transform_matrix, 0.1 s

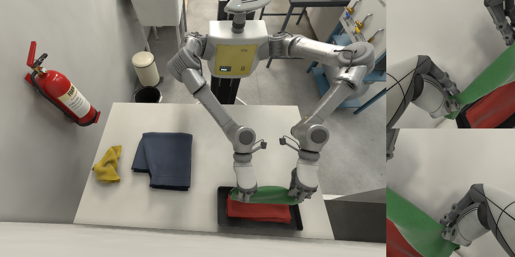R 863 -3 187, 35 0 -94, 93 10 34, 4, tips 16 35 135, 29 52 135, 6 58 137, -11 52 132. L 846 177 187, 32 0 -95, -94 15 -32, 7, tips 16 -35 135, 26 -58 136, 7 -59 137, -12 -52 132. Base. Camera 984 -165 919, -48 -6 -87, -5 100 -4
right matrix: -0.095 0.934 0.346 0.863 0.995 0.102 -0.003 -0.003 -0.038 0.343 -0.938 0.187; gripper: 0.004; thumb: 0.016 0.035 0.135; index: 0.029 0.052 0.135; middle: 0.006 0.058 0.137; ring: -0.011 0.052 0.132
left matrix: -0.140 -0.937 0.320 0.846 -0.989 0.148 0.000 0.177 -0.047 -0.317 -0.947 0.187; gripper: 0.007; thumb: 0.016 -0.035 0.135; index: 0.026 -0.058 0.136; middle: 0.007 -0.059 0.137; ring: -0.012 -0.052 0.132
base: 0.000 0.000 0.000

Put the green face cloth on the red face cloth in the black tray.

right matrix: -0.093 0.925 0.369 0.890 0.995 0.101 -0.002 -0.004 -0.039 0.366 -0.930 0.183; gripper: 0.000; thumb: 0.019 0.062 0.125; index: 0.022 0.039 0.130; middle: 0.006 0.047 0.132; ring: -0.011 0.052 0.131
left matrix: -0.139 -0.934 0.328 0.869 -0.989 0.146 -0.002 0.176 -0.047 -0.325 -0.945 0.183; gripper: 0.000; thumb: 0.019 -0.062 0.125; index: 0.022 -0.043 0.129; middle: 0.006 -0.049 0.131
